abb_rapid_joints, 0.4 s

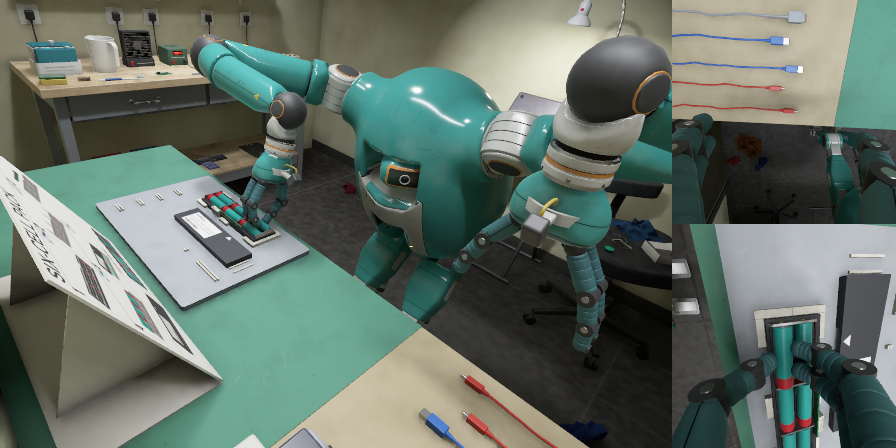R joints 118 65 -81 135 80 -83 98, 421 -114 862, 27 0 -96, 96 0 27, 12, tips 0 -15 146, 12 14 147, -12 14 147. L joints 154 103 -106 100 -69 104 -63, 441 419 1037, 0 0 -100, 0 -100 0, 126, tips 0 75 145, 12 -74 147, -12 -74 147. Torso joints 372. Base. Camera 855 503 1324, -63 -58 -52, -72 69 10
T_ROB_R: MoveAbsJ [117.7,65.0,-81.4,134.8,80.1,-82.8,97.8], vmax, fine, tool0;
T_ROB_R: g_MoveTo 11.7;
T_ROB_R: Set_thumb [0.0,-14.7,145.7];
T_ROB_R: Set_index [11.5,14.2,146.9];
T_ROB_R: Set_middle [-11.5,13.9,147.0];
T_ROB_L: MoveAbsJ [153.7,103.4,-106.2,100.5,-69.1,103.6,-62.8], vmax, fine, tool0;
T_ROB_L: g_MoveTo 126.1;
T_ROB_L: Set_thumb [0.0,75.1,145.4];
T_ROB_L: Set_index [11.5,-74.1,146.5];
T_ROB_L: Set_middle [-11.5,-74.1,146.5];
Set_torso [372.2];
Set_base [0.0,0.0,0.0];

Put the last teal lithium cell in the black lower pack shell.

T_ROB_R: MoveAbsJ [118.6,65.4,-80.6,134.6,81.6,-83.3,97.2], vmax, fine, tool0;
T_ROB_R: g_MoveTo 21.2;
T_ROB_R: Set_thumb [0.0,-20.2,145.7];
T_ROB_R: Set_index [11.5,19.8,146.9];
T_ROB_R: Set_middle [-11.5,19.5,147.1];
